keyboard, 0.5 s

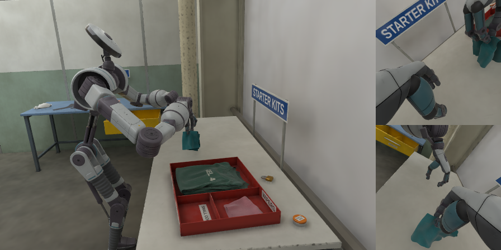R -20 569 1709, 0 100 1, 30 -1 95, 0, tips 22 50 152, 29 69 155, 5 67 154. L -31 606 1949, 0 100 -1, -98 0 20, 59, tips 21 -18 153, 30 -98 154, 6 -98 155. Base. Camera 1539, -1 29 96, 100 4 0

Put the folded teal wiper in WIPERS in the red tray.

R> d6 r29 s22 e12 L> d17 r9 s2 q1
